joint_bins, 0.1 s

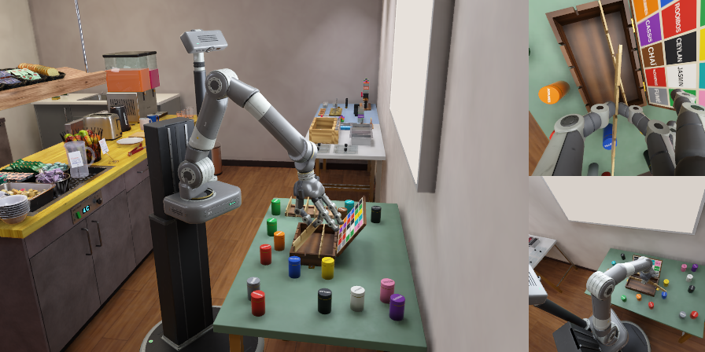R joints -18 16 -2 115 -9 48 -12, 542 150 147, 12 7 -99, 97 21 13, 0, tips 0 -12 175, 30 98 176, 0 8 177, -30 103 173. Torso joints 753. Base. Camera 1449 -1095 864, -64 69 -33, 74 67 -3

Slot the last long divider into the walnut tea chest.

124 125 134 134 129 125 122 0 128 128 128 128 128 128 128 128 128 128 128 128 128 128 128 128
